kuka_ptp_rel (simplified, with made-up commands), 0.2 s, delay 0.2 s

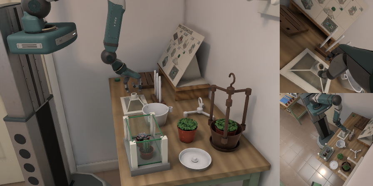R joints -23 67 127 -51 4, 411 171 96, -2 4 -100, 94 34 0, 27, tips 15 17 124, 15 76 125, 6 44 74. Torso joints 916. Base. Camera 679 -990 652, -18 88 -43, 98 17 -5

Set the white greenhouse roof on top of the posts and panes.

PTP_REL {A1 -0.02, A2 0.55, A3 -0.42, A4 -0.12, A5 0.02}
GRIP(27.8)
